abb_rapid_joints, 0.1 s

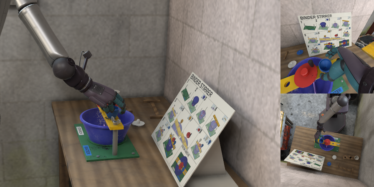R joints -16 29 -52 122 115 35 -65, 528 -150 165, 42 40 -81, 68 -73 -1, 65, tips 15 7 124, 24 86 125, 7 87 126, -10 41 63, -21 39 58. Torso joints 657. Base. Camera -10 -1604 746, 39 87 -32, 92 -39 4
MoveAbsJ [-16.1,28.9,-51.8,122.5,114.7,34.6,-65.3], vmax, fine, tool0;
g_MoveTo 64.8;
Set_thumb [15.2,6.9,124.1];
Set_index [23.9,86.3,125.5];
Set_middle [6.8,87.0,125.5];
Set_ring [-9.8,41.1,63.4];
Set_little [-21.4,38.7,57.6];
Set_torso [656.7];
Set_base [0.0,0.0,0.0];

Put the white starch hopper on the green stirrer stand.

MoveAbsJ [-17.8,22.4,-52.2,121.2,104.0,31.4,-58.4], vmax, fine, tool0;
g_MoveTo 64.7;
Set_thumb [15.3,7.0,124.2];
Set_index [23.9,86.1,125.5];
Set_middle [6.8,86.9,125.5];
Set_ring [-9.8,41.1,65.4];
Set_little [-20.9,39.3,59.7];
Set_base [0.0,0.1,0.0];
